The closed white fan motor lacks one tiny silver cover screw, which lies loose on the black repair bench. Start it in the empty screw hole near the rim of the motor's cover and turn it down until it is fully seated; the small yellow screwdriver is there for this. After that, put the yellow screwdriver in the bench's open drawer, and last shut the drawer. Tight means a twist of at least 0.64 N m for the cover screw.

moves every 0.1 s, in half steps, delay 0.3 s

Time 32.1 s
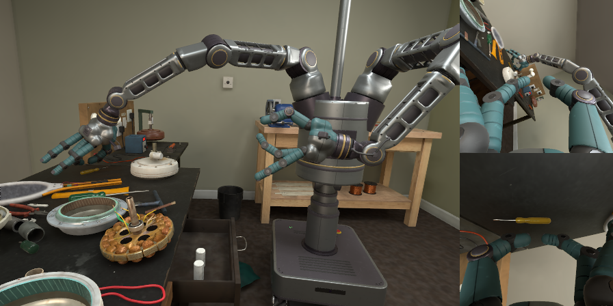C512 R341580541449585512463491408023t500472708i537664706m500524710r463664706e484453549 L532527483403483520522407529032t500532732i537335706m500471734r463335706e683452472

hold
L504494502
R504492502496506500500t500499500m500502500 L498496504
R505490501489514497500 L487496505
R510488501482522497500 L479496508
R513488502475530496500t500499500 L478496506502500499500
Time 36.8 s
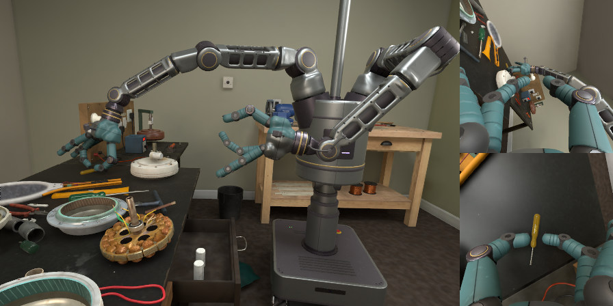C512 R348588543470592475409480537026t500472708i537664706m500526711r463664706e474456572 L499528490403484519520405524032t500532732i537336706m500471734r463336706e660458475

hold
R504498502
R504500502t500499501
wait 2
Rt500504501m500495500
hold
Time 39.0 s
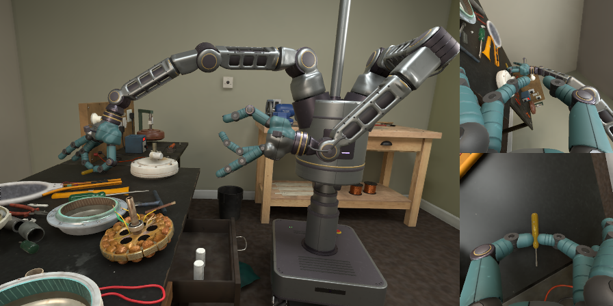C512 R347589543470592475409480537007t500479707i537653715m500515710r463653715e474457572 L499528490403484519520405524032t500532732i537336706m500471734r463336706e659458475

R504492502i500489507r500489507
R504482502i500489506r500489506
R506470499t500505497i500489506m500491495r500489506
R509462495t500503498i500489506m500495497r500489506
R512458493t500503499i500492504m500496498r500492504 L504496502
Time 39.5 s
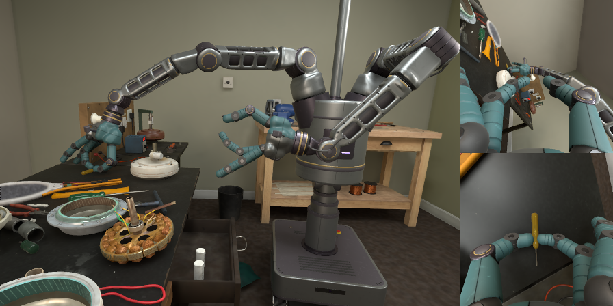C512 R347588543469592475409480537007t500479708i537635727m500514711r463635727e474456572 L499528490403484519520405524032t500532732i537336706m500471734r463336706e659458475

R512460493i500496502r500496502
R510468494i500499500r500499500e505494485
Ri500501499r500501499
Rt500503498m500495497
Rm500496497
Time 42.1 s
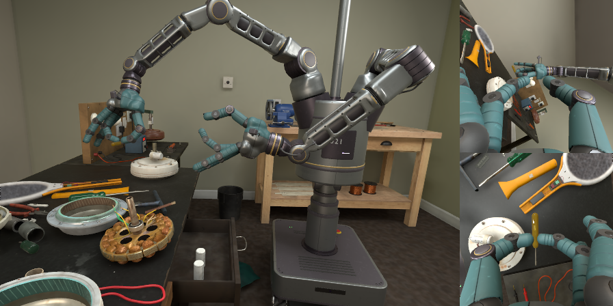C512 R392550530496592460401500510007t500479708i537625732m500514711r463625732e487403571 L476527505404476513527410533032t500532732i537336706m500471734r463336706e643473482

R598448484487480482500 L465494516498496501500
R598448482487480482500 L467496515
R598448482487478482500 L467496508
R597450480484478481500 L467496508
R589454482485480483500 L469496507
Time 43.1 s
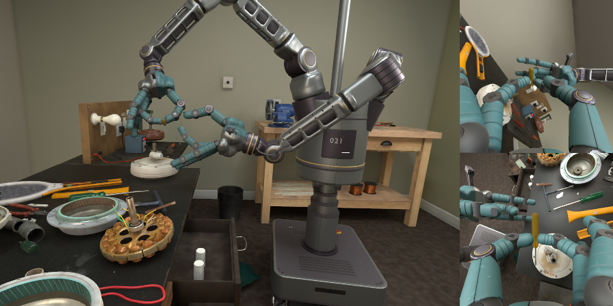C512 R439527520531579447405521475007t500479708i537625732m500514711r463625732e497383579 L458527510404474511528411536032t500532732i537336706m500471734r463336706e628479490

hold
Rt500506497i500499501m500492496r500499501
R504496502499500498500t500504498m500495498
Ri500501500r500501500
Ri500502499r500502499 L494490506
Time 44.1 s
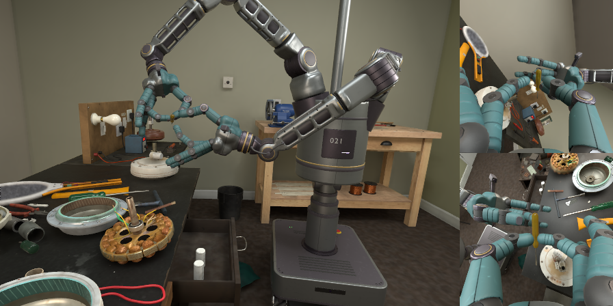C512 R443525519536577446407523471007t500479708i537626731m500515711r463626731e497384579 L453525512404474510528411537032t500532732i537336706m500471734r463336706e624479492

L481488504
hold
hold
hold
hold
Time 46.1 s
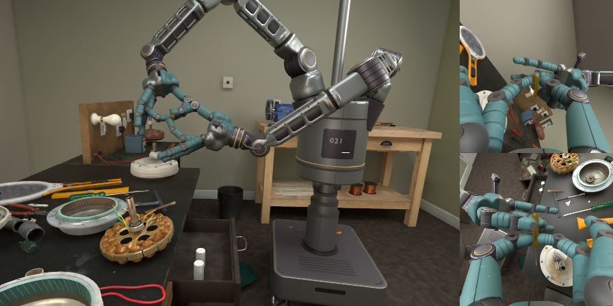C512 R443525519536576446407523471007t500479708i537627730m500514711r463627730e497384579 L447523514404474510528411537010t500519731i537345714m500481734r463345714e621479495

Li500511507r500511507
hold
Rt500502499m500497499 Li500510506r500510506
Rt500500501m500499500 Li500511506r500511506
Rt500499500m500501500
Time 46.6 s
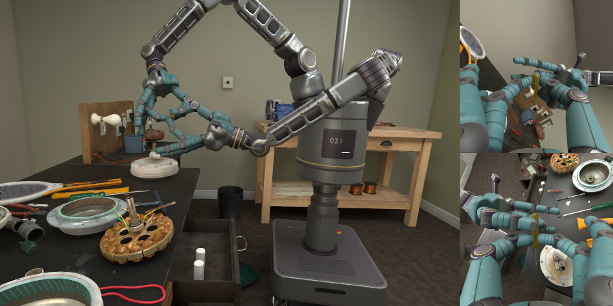C512 R443525519536577446407523471007t500479708i537627730m500514711r463627730e497384579 L447523514404474510528411537010t500519731i537359724m500481734r463359724e621479495

Rt500498500m500502500 Li500507503r500507503
Rt500497500m500504500 Li500506503r500506502
Rt500496500i500502499m500504500r500502499 Li500506502r500506502
Rt500492500i500518490m500510500r500518490
Rt500488500i500522487m500513499r500522487
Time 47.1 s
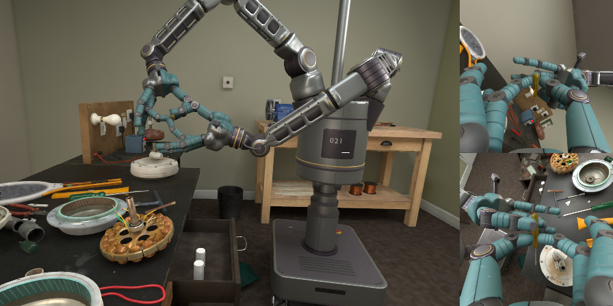C512 R443525519536577446407523471010t500478708i537627730m500516711r463627730e497384579 L447523514404474510528411537010t500519731i537371730m500481734r463371730e621479495

Rt500492499i500522487r500522487
Ri500517489r500517489
Ri500513491r500513491
Ri500511491r500511491
Ri500507494r500507494
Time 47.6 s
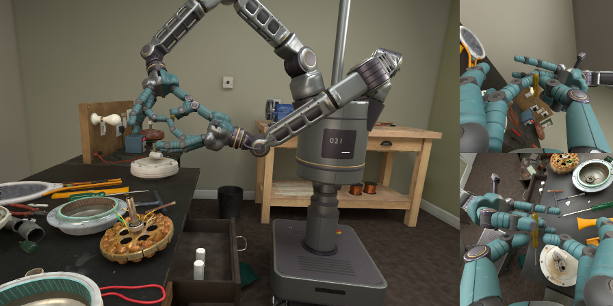C512 R443525519536577446407523472034t500467707i537655714m500530710r463655714e497384579 L447523514404474510528411537010t500519731i537375732m500481734r463375731e621479495

Rt500500501
Ri500502498r500502498
Ri500501499r500501499
hold
hold
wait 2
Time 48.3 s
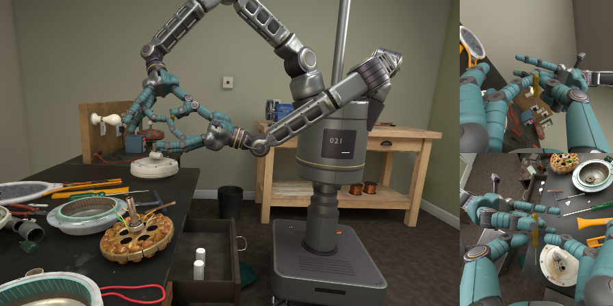C512 R443525519536576446407523471035t500467708i537664707m500530711r463664707e497384579 L447523514404474510528411537010t500519731i537375732m500481734r463375731e621479495

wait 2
R496482509
R490468515
R485456523
R485452523500500500500 L502496503497498499500
R483448526502502499500 L499498510494496497500
R484450528503502501500 L498498520487494494500
R485456530505506501500 L493500532481490491500
R488464530510510501500 L491500540476488486500
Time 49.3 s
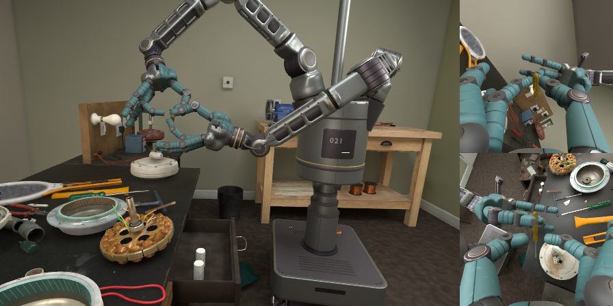C512 R439517523535577446407523472035t500467708i537664707m500530711r463664707e498381582 L447523514404474509527412538010t500519731i537375732m500481734r463375731e621478495

R491478533514512501500 L488504551469486483500
R492488535519514501500 L488504554466484481500
R494496534522518501500 L485504557465482479500
R497500534524520502500 L484504560465482479500
R498506536525522504500 L484506560463484480500
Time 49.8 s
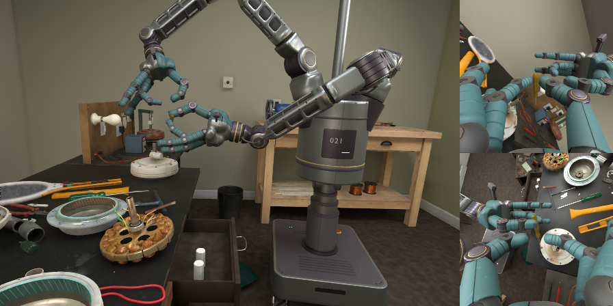C512 R435509532530583452405525484035t500467708i537664707m500530711r463664707e503375584 L444525524401488502510422562010t500519731i537375732m500481734r463375731e618471495

R498508536525522504500 L483506559465484479500
R499510533526522505500 L483504559464484477500
R499510533526522505500 L483504559464484477500
R499510533525524506500 L485504557464484477500
R499510533525524506500 L482506557464484477500
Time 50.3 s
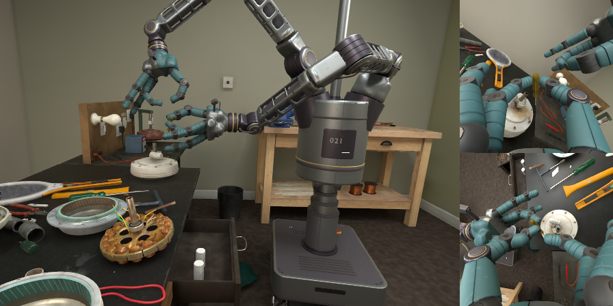C512 R433512541519592466403524510035t500467708i537664707m500530711r463664707e510369582 L439529539401504488487447584010t500519731i537375732m500481734r463375731e602455507

R499510533526524508500 L482504557462484476500e423446610
R499510533524524509500 L482504557465484476500
R499508531521522508500 L485502553469484479500
R501508530520518507500 L489506544474486483500
R500508523517516506500 L491510528483490487500
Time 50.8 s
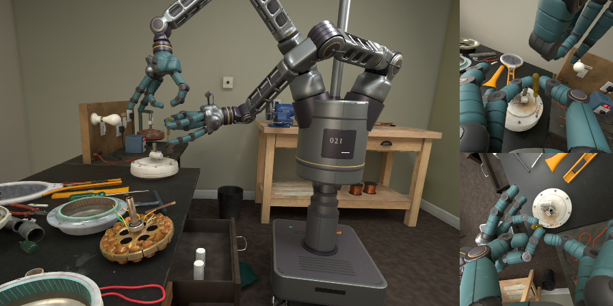C512 R431516550508598483408514537035t500467708i537664707m500530711r463664707e516364578 L435532552405516472469483594010t500519731i537375732m500481734r463375731e585441531

R500508521515514505500 L496520516490494492500
R501504518515512505500 L500528507
R502502515512510505500 L503534505
L503518501
R502498503503502501500
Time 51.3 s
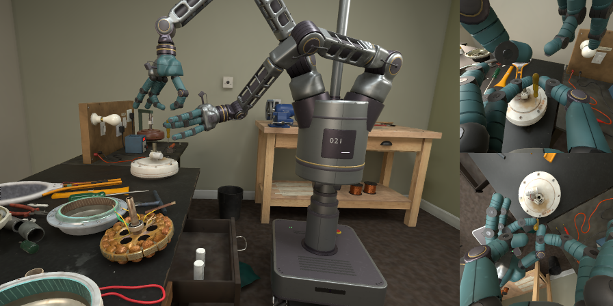C512 R430519557501600497415503552035t500467708i537664707m500530711r463664707e519364573 L433538559410521462461500592010t500519731i537375732m500481734r463375731e577441545

R502496503
hold
hold
Rt500490509m500510509
Rt500467523m500537523
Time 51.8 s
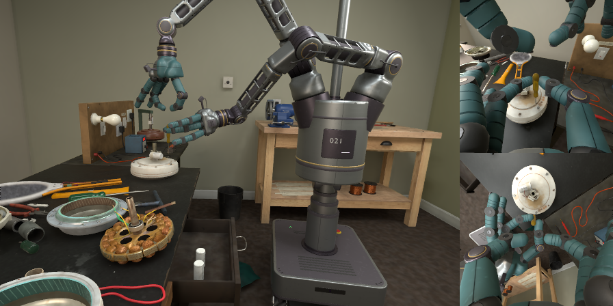C512 R430519558500600500416500555035t500467708i537664707m500530711r463664707e520364571 L433541559410521462461500592010t500519731i537375732m500481734r463375731e577444545

Rt500438526m500559525
Rt500429516m500567515
Rm500546503
Rt500467496m500530497
Rt500484496
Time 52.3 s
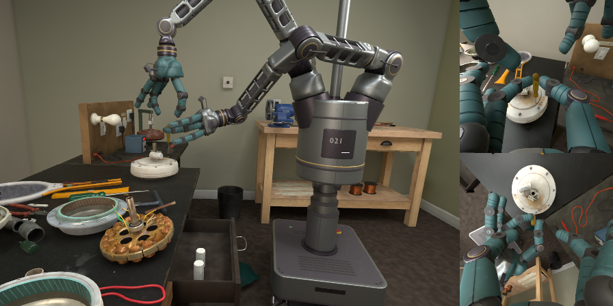C512 R430519558500600500416500554144t500414736i537664707m500586737r463664707e520364571 L433541559410521462461500592010t500519731i537375732m500481734r463375731e577444545

Rt500484495m500508499
Rt500485495
Rt500483494m500501500
Rt500485494 L499496505
Rt500502497m500495500 L495498508
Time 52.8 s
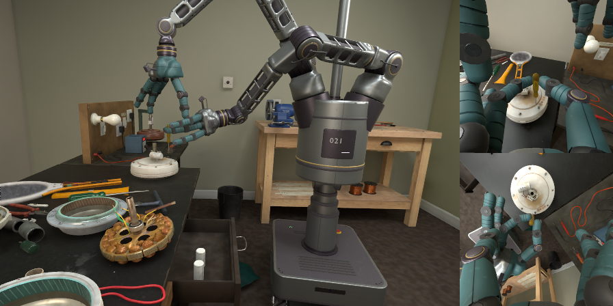C512 R429519559499600500416499555201t500388734i537664707m500617735r463664707e520364571 L433541558410520462461499592010t500519731i537372730m500481734r463375731e577444545

Rt500510499m500489500 L491500512497500495500
Rt500515501m500488500 L492504514
Rt500513501m500489500 L494504513
Rt500510501m500489500 L496504509498500497500
Rt500508500m500489499 L499504505
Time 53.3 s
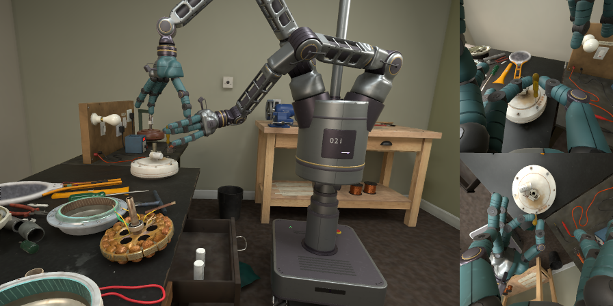C512 R430519558501600500416501554186t500390731i537664707m500605735r463664707e520364571 L431542561410521462461500592010t500519731i537375732m500481734r463375731e576445547

Rt500506500m500489499 L502502503
Rt500506500m500489500
Rt500507500m500488500
Rt500508500m500487500 L503496501
Rt500509500m500488500
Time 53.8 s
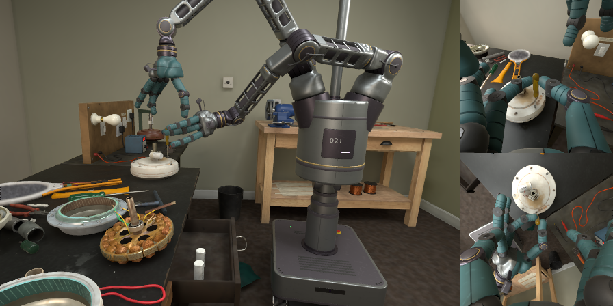C512 R430519558500600500416500554159t500401732i537664707m500588734r463664707e520364571 L431544561410522462462501592010t500519731i537375732m500481734r463375731e575446549

Rt500509500m500488500
Rt500509499m500487500
Rt500509500m500488500
Rt500510500m500488500
Rt500510500m500488500
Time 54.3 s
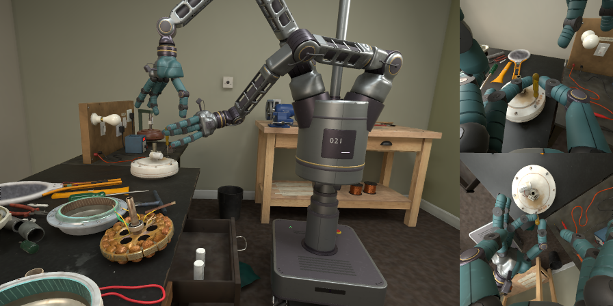C512 R430519558500600500416500554131t500412732i537664707m500571734r463664707e520364571 L431544561410522462462501592010t500519731i537375732m500481734r463375731e575446549

Rt500511500m500488500
Rt500511500m500488500
Rt500510500m500488500
Rt500511500m500488500
Rt500512500m500488500
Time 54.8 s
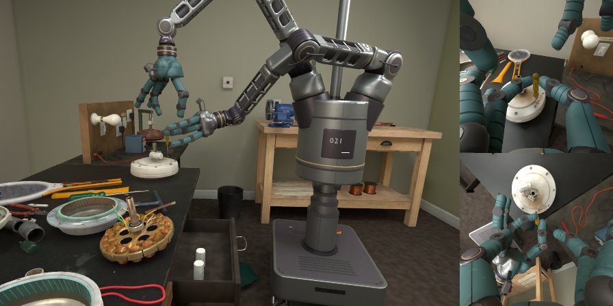C512 R430519558500600500416500554096t500427732i537664707m500552734r463664707e520364571 L431544561410522462462501592010t500519731i537375732m500481734r463375731e575446548

Rt500512500m500488500
Rt500512500m500488500
Rt500512500m500488500
Rt500512500m500495500
Rt500512500m500495500
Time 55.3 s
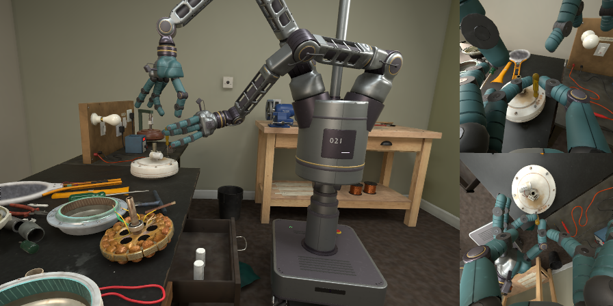C512 R430519558500600500416500554066t500442732i537664707m500536735r463664707e520364571 L431544561410522462462501592010t500519731i537375732m500481734r463375731e575446548

Rt500512500
Rt500512500
Rt500512500
Rt500508500
Rt500502499i500498502m500495499r500498502
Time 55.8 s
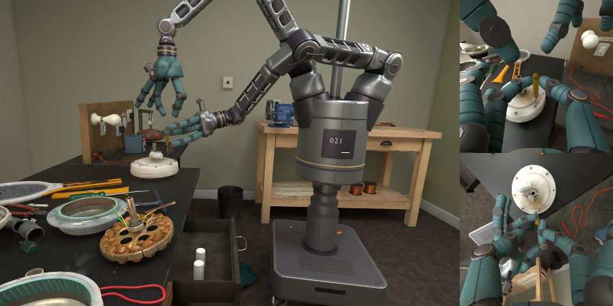C512 R430519558500600500416500554041t500459732i537664707m500528734r463664707e520364571 L431544561410522462462501592010t500519731i537375732m500481734r463375731e575446548

Rt500502500i500501500m500499500r500501500
hold
Rt500505499i500497503m500495498r500497502 L505496501
Rt500501500i500499500m500502500r500499500
Rt500501500m500501500r500501499 L504498500
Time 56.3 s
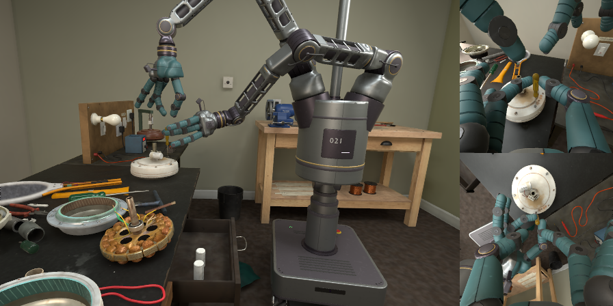C512 R430519558500600500416500554031t500466732i537665706m500525734r463665706e520364571 L431544561410522462462501592010t500519731i537375732m500481734r463375731e575446548

Rt500504499i500499500m500496499r500503497 L503500501
Rt500503500i500505495m500502501r500507494 L503502501
Rt500503499i500506495m500496499r500504496 L503502501
Rt500501501i500511490m500504502r500506494 L503502501
Ri500506494m500503501r500503497
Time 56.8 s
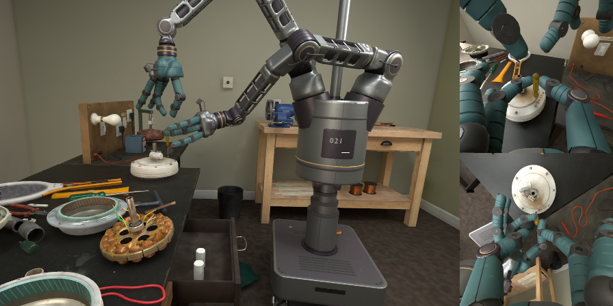C512 R430519558500600500416500554025t500470731i537656714m500523733r463658712e520364571 L431545561410522462462501592010t500519731i537375732m500481734r463375731e575446548

Ri500504496 L504500502
R503496501i500505496
Ri500504496
R503496501500496500500t500501500i500505495m500499500
R501504502500478500500i500501499
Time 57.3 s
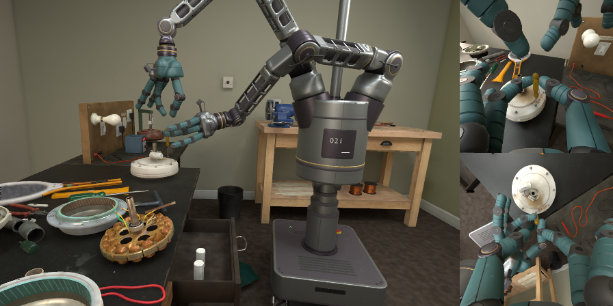C512 R430519558500600500416500554028t500471732i537662709m500527735r463664706e520364571 L431545561410522462462501592010t500519731i537375732m500481734r463375731e575447548

R499512503500456500500
R498522501500434500500
R496526500500422500500
R496528500500418500500
R497524502500422500500
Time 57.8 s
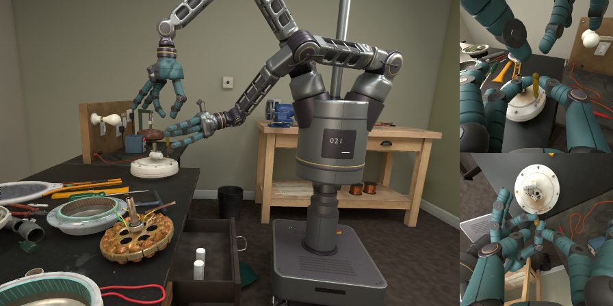C512 R430524558500600500402500520026t500471732i537664707m500526735r463664707e517365573 L431545561410522462462501592010t500519731i537375732m500481734r463375731e575447548

R498520501498438501500
R500518500498456501500
R501520502498476501500
R501522502501490502500
R502516503
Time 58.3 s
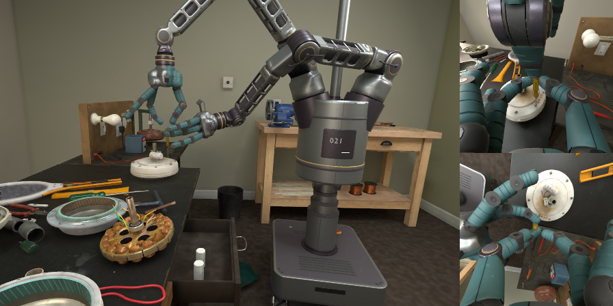C512 R428530558501600500406501465026t500472732i537664707m500526735r463664707e512369576 L431545561410522462462501592010t500519731i537375732m500481734r463375731e575447548

hold
R502496503498502501500
R503494501
hold
hold
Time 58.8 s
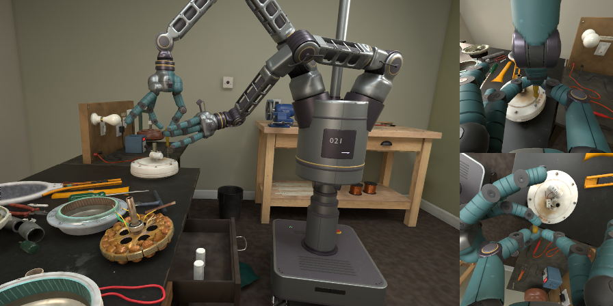C512 R428534558500600500408500461026t500472732i537664707m500526735r463664707e510371575 L431545561410522462462501592010t500519731i537375732m500481734r463375731e575447548

hold
R502506503
R503518505
R505526504
R504524502
R504512500
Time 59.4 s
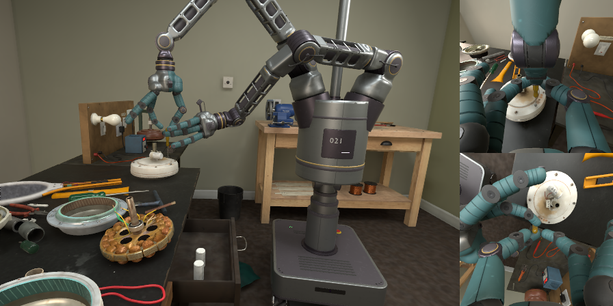C512 R428536558500600500408500461026t500472732i537664707m500526735r463664707e509372574 L431545561410522462462501592010t500519731i537375732m500481734r463375731e575447548

hold
hold
hold
Rt500503500m500497500
R501496502t500505500m500495500
